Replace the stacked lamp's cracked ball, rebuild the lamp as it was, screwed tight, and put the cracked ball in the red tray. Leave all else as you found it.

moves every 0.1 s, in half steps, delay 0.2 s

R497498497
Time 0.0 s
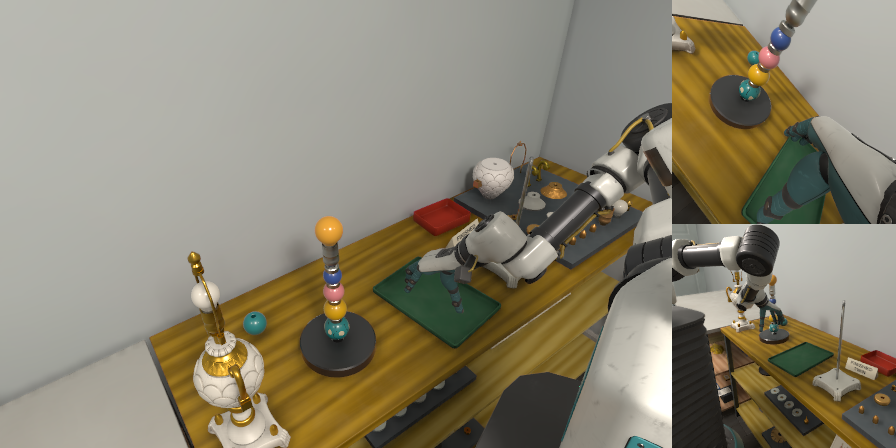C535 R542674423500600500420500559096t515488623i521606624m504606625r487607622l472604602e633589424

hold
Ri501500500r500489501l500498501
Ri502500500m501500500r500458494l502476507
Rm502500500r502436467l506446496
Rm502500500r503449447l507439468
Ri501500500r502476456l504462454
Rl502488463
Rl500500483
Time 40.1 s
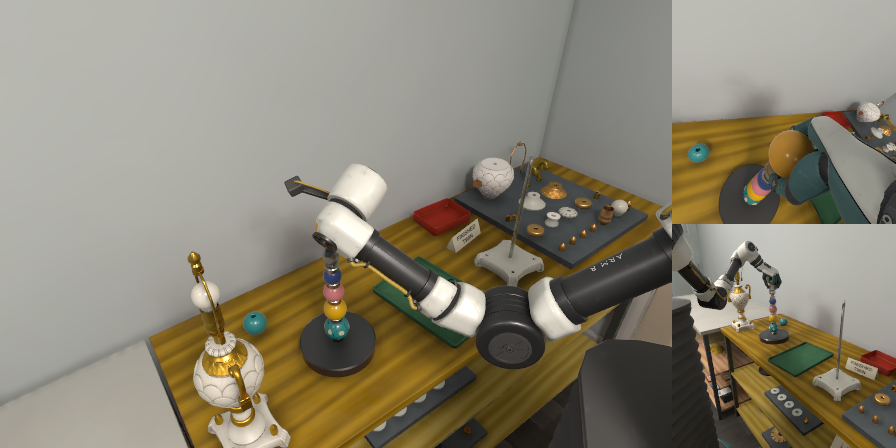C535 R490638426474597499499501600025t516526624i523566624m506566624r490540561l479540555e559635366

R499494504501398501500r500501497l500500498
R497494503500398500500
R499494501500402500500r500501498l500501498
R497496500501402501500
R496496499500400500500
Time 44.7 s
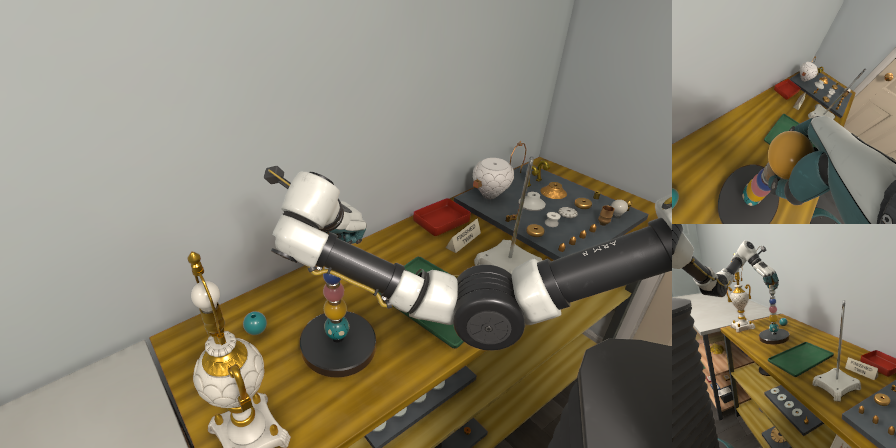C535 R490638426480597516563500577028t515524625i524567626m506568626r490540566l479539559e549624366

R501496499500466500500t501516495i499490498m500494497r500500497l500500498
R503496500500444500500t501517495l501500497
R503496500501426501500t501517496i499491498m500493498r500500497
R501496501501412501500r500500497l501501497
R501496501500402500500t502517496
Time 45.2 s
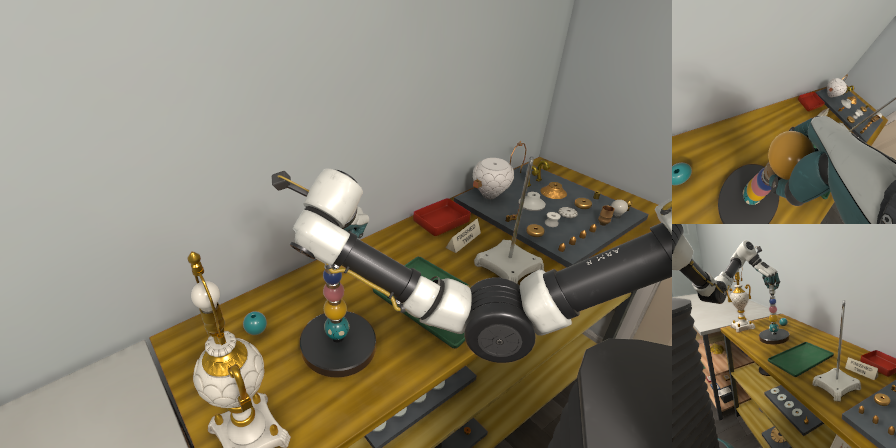C535 R490638426476597508532501595025t515525624i524565625m506566625r490540563l479539557e554630365

R500496503500396500500t502519495i499490497m500492497r500500497l500500498
R500496503501398501500t502521494i499489497m500491497r500501497l500500498
R499496501501398501500t502523493i498488496m499490496l500500498
R497496500501400501500r500501498l500501498
R497496500501402501500r500501498l500501498
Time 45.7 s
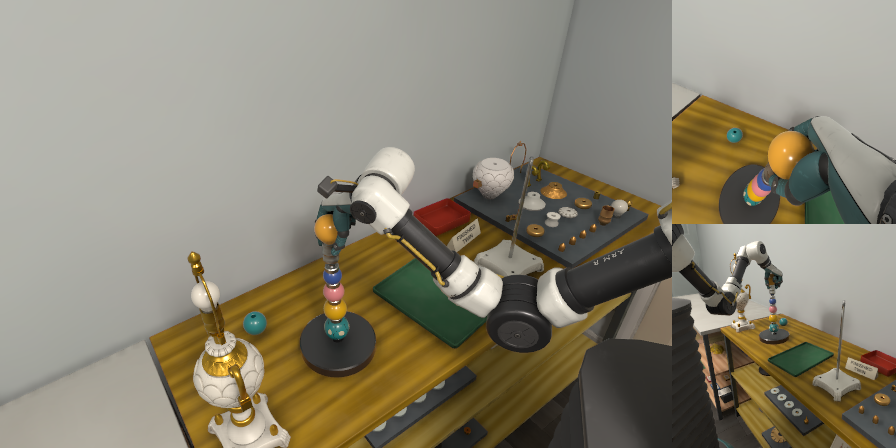C535 R490638426478596485444500583025t515525624i524564625m507566625r490541559l479540554e567639376

R497496497500402500500
R497496497500400500500
R497496497500400500500r499501499l500501499
R497496497500406500500
R497496497499416501500
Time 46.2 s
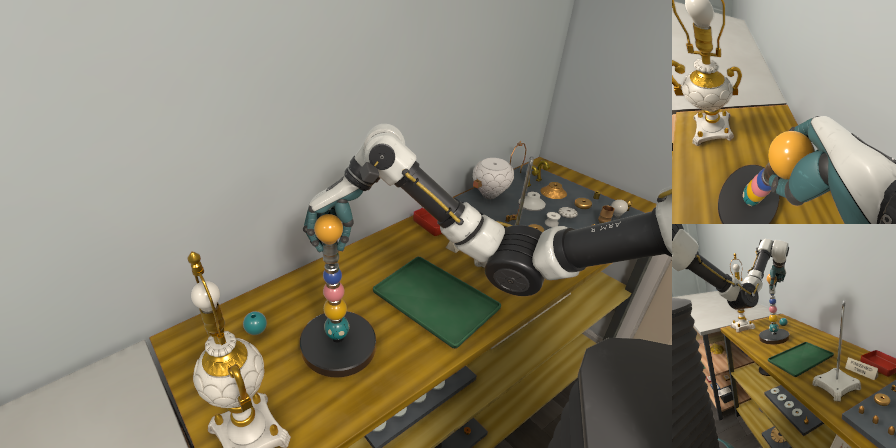C535 R489638426499597474400500504024t515526624i523564625m505565625r490542557l478541551e573631399

R498494496500430503500
R498492496501446501500
R500490497501462501500
R500488497501476501500
R500488497501488501500
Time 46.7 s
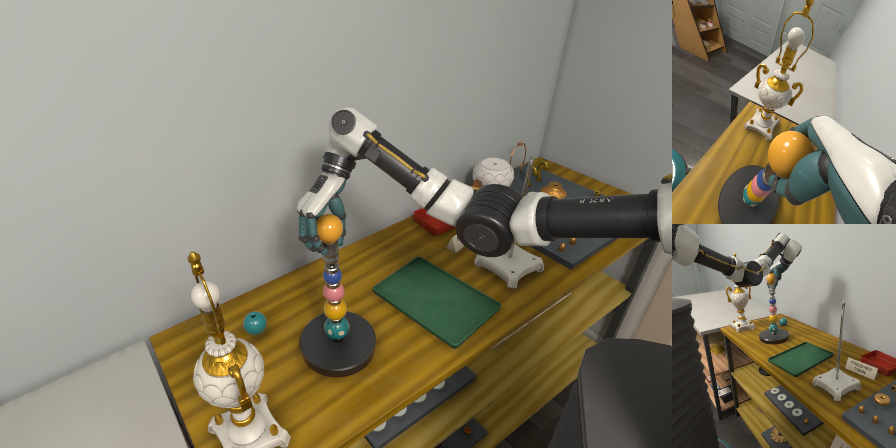C535 R489638426516596479419500441024t516525624i523564625m505565625r490542556l478542551e560612404

hold
hold
R503488497500506500500t500520494i499490497m500493497r500501500
R501488499500516500500t500508498i500496499m500497499
R503490500501538501500t501499500i500501500m500501500r500499500
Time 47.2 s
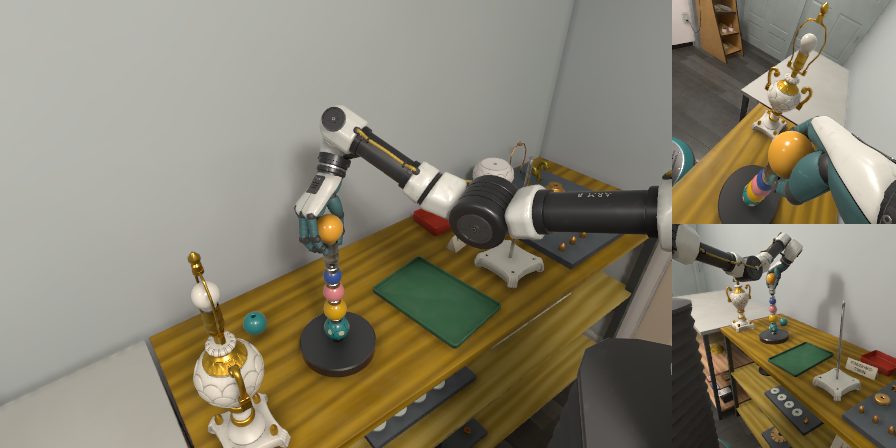C535 R489638426517596480424500435024t516525624i524564625m505565625r490542556l478542551e557608404

R503490500501558501500t501497500i499503500m500503500r500499500
R506492500500578500500t501496500i499505500m500505500
R507498498500588500500t500491500i500512500m500510500r500499504l500499503
R507502495500596500500t500491500i500511500
R505500494499602501500t500496500i500506500m501506500r500498504l501498506
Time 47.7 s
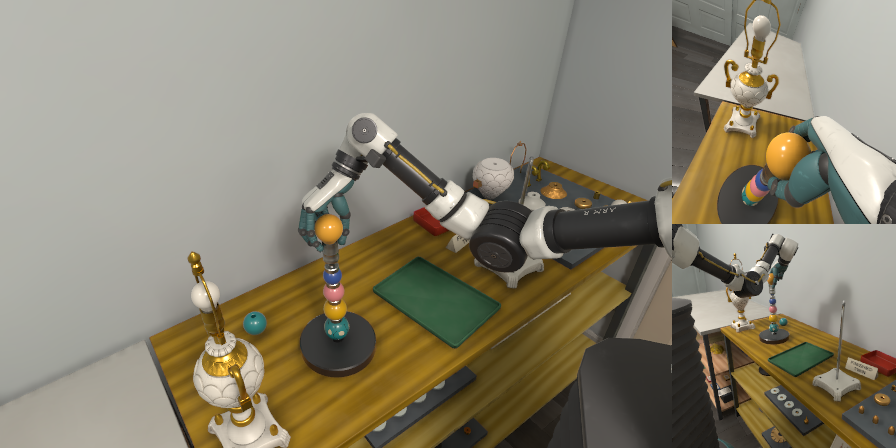C535 R489637426505597475402500480033t516521624i523569625m505569625r490542556l478542551e567621404

R505498494499602501500r500499505l501499504
R504500496499600499500t500502500l500500503
R504500496500598497500r500501503l500500502
R504500493500598497500r500500502
R504500493500600497500r500500502l501500501
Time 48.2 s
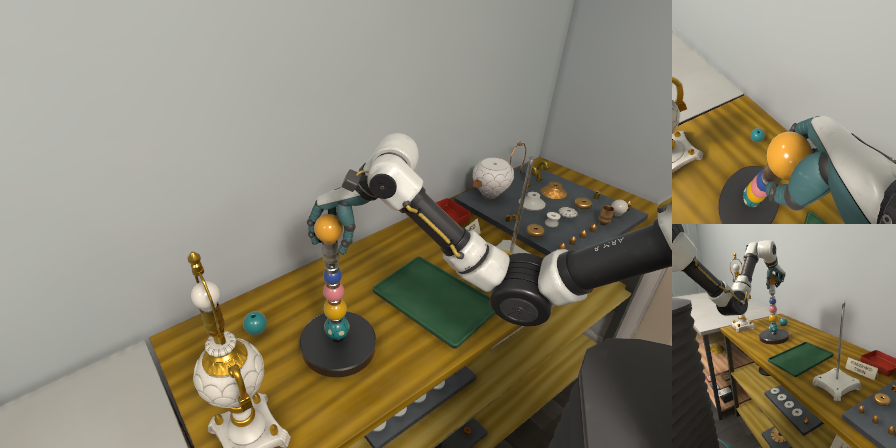C535 R490637426480596482432500574046t515516624i523577626m506577625r490540564l478540557e570639383

R502500491500604497500l501500501
R501500490500606497500
R501500490500602497500
R500500492500590497500l500499501
R498498493500572497500
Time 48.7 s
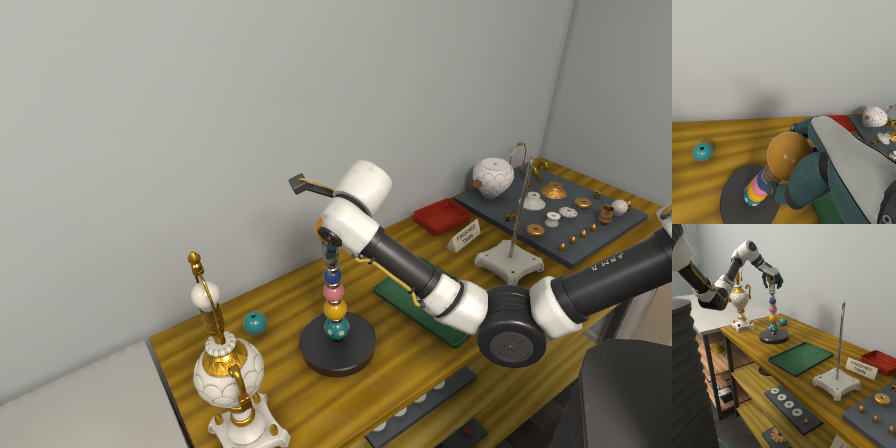C535 R490638426473596503513501599046t515516624i523577626m506577625r490540566l479540559e559635367

R500496494501556499500
R503496494500540500500
R503498494500526500500
R501496496500512500500
hold
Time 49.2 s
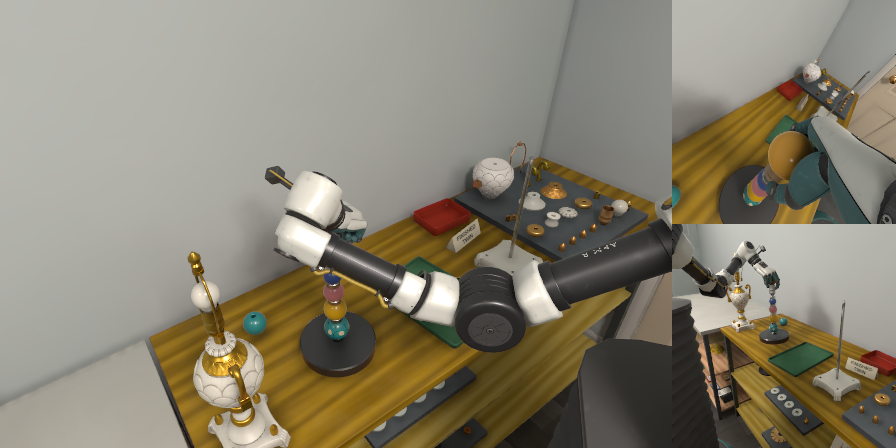C535 R490638426480596517564500577046t515516624i523577626m506577625r490540566l479539560e550624366

hold
hold
R501496499499496499500t500511500i500489500m500490500
R501496499499494499500t500512500i500488500m500488500
R501496499500492500500t500511500i500489500m500489500
R503498497500488500500t500503499i500499499m500500499l500500499
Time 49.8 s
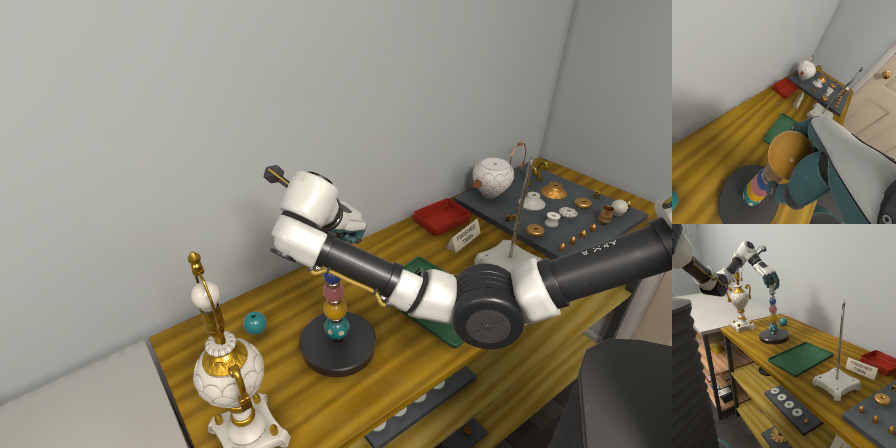C535 R490638426480597517565500576042t515518624i523575626m506575625r490540566l479539560e549623366

R504498498500478500500t501511497i499498498m500499498r500501498l501501498
R503496500500466500500t501520493i499493497m499494496r500500497l501500497
R503496500500446500500r500500497l501501497
R504496501501426501500t501520494i499490498m500491498r500500497
R504496504501410501500r500500497l501500498
